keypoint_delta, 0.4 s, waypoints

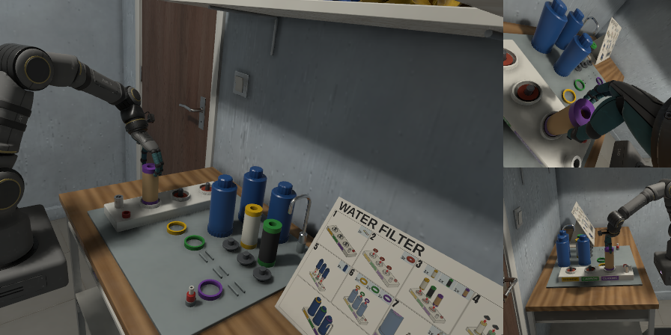R -253 439 942, 0 100 0, 75 0 -67, 59, tips 13 4 105, 20 75 106, 5 75 106. Base. Camera 608, 5 39 92, 99 -12 0

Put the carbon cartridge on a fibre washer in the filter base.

R531465484495501502504501499t500498500i500501500m500501500 B500500500
